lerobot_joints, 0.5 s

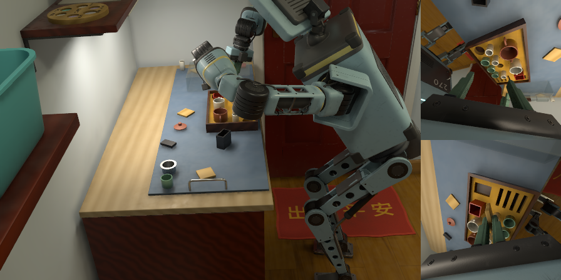R joints 145 43 -96 120 -83 77 132, 476 -129 143, 25 18 -95, -77 -55 -31, 8. L joints 140 39 -90 97 132 -82 120, 474 98 191, -25 -48 -84, 88 -47 1, 73. Torso joints 318. Base. Camera 204 1681 931, 18 -84 -52, -98 -17 -7
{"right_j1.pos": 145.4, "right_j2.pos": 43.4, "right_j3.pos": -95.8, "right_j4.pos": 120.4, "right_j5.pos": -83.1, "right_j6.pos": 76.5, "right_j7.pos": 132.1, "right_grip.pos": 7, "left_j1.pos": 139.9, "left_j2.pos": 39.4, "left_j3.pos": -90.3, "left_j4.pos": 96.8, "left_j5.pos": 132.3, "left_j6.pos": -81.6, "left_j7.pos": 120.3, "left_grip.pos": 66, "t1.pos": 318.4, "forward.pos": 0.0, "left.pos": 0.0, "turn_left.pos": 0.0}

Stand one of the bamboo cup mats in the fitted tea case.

{"right_j1.pos": 143.3, "right_j2.pos": 36.0, "right_j3.pos": -101.8, "right_j4.pos": 107.3, "right_j5.pos": -74.9, "right_j6.pos": 85.8, "right_j7.pos": 149.3, "right_grip.pos": 0, "left_j1.pos": 142.9, "left_j2.pos": 50.0, "left_j3.pos": -93.7, "left_j4.pos": 95.4, "left_j5.pos": 121.6, "left_j6.pos": -98.7, "left_j7.pos": 96.1, "left_grip.pos": 66, "t1.pos": 318.3, "forward.pos": 0.0, "left.pos": 0.0, "turn_left.pos": 0.0}
